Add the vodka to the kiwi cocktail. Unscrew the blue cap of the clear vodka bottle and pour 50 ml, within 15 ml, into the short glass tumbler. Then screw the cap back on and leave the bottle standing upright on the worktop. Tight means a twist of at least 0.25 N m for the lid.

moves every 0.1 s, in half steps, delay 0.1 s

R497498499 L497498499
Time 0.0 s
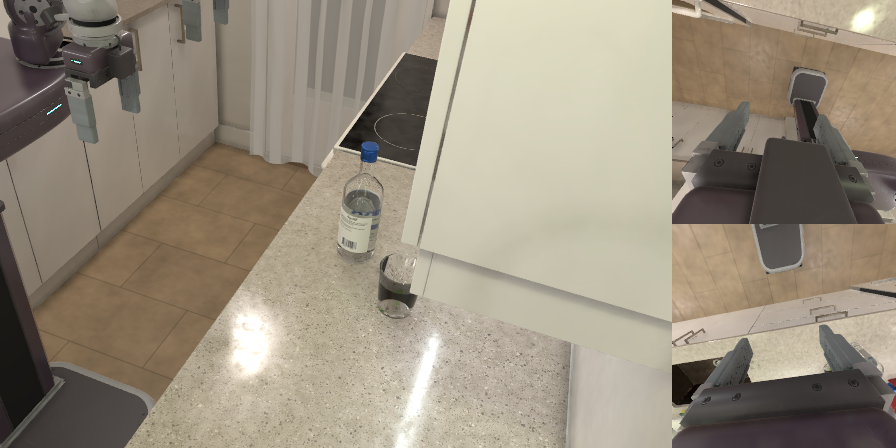C537 R425617458501600500534500594094e366523448 L448610540500600499466500406094e387520534

R497492499 L497492499
R497480499e500482500 L497478499e500482500
R497464499e500464500 L497464499e500464500
R497458499e503456501 L497460499e503456501
R496466500e503464501 L496466500e503462501
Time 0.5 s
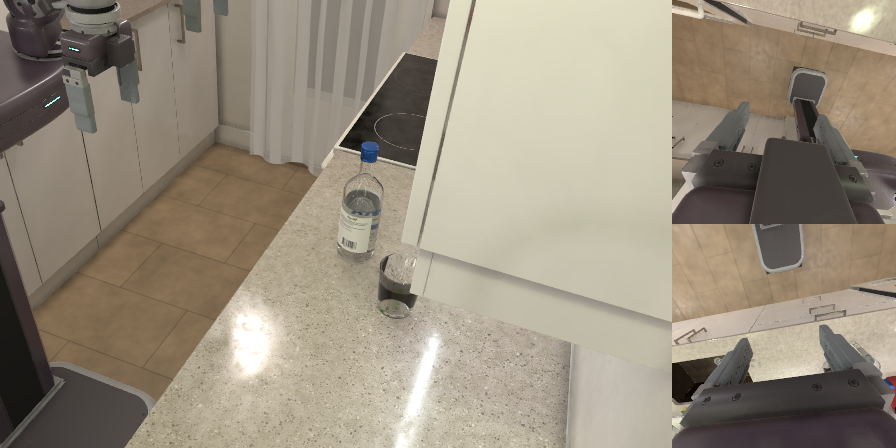C537 R425612458501600500534500594094e366519448 L448605540500600499466500406094e387516534

R497480499e502478499 L497478499e500478500
hold
hold
hold
hold
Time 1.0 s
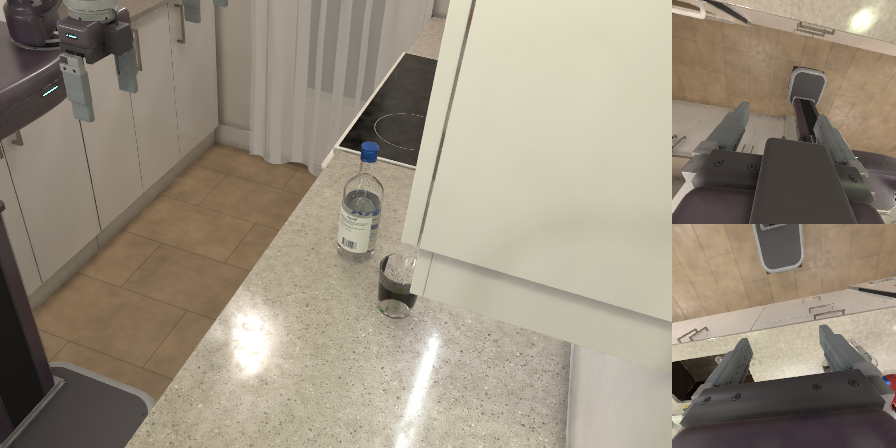C537 R425608458501600500534500594094e367514448 L448602539500600499466500406094e387511534

R500502496500508500500 L505510496500500496500
R505506490501516502500 L515524490502500489500
R514512480501530502500 L534546481502500478500
R523518470500546500500 L550568473501500468500
R532524460500562500500 L562582466500500460500
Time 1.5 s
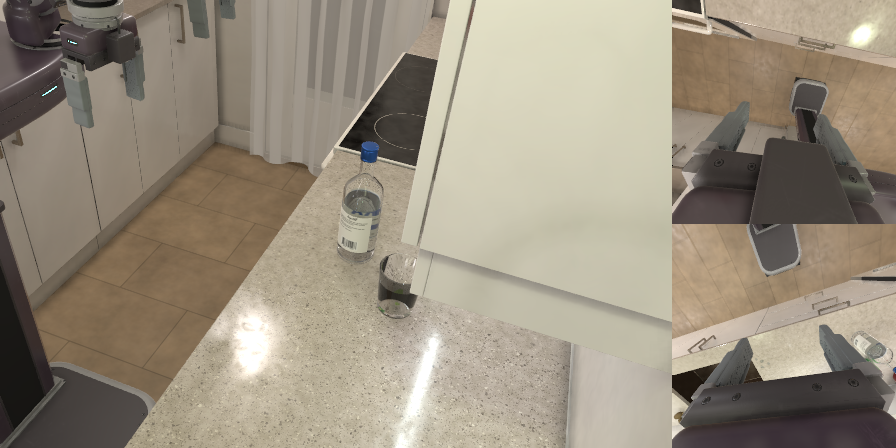C537 R427610455500600500549500587094e369515448 L454609537512599501467504406094e390511534

R536526454500572500500 L568588464498500454500
R536528454497574499500 L567586462495500453500
R536528454497572499500e521508494 L563582464493498453500e583550488
R536528454499574498500e520508490 L563584464491498454500e592568485
R536530453500576500500 L564586459489498453500
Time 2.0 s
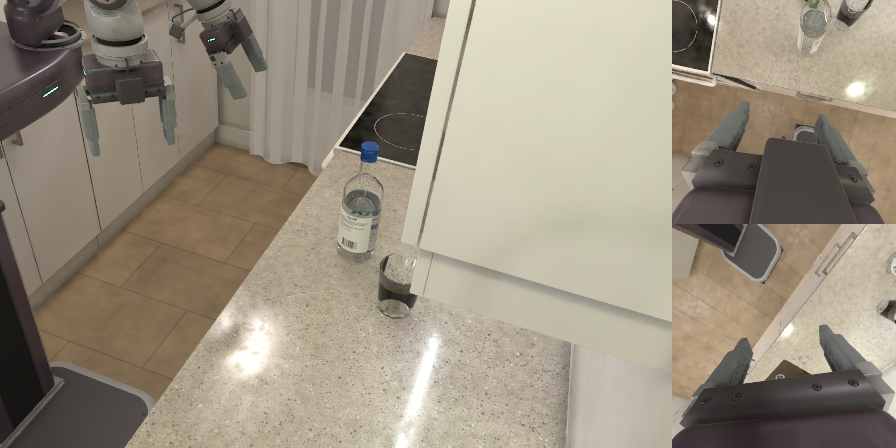C537 R437618443500600500592500539094e380520444 L472633528549587498472514405094e408519532

R539530451498578501500 L566588458486498452500
R541532450498578501500 L567588458484498452500
R539530451497578499500 L566586460483500453500
R538530452497578499500 L563586462483500453500
R538530454499578498500 L561586462481500454500
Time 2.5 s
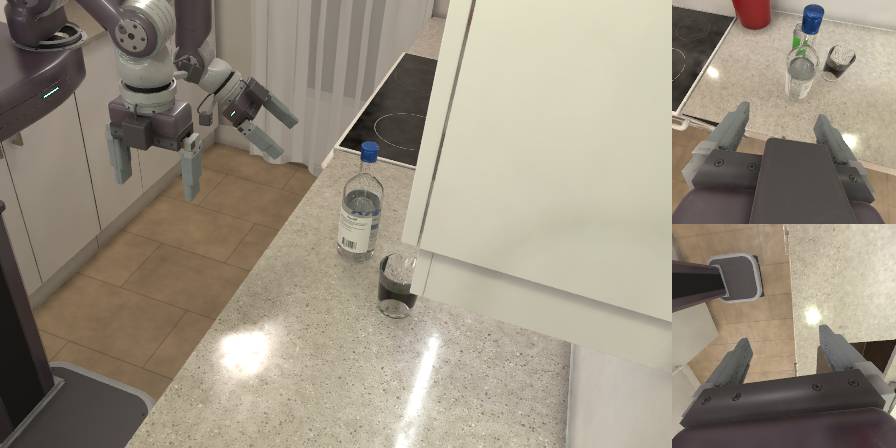C537 R449626430499600500594500467094e391528438 L491657517580559490479511403094e436549526

R536528454499578498500 L561584462481500454500
R533526458498568501500 L555580465480500458500
R529522464498558501500 L548574467482502462500
R518514474499542498500 L534554477487502471500
R509508484499526498500 L519534487490500480500
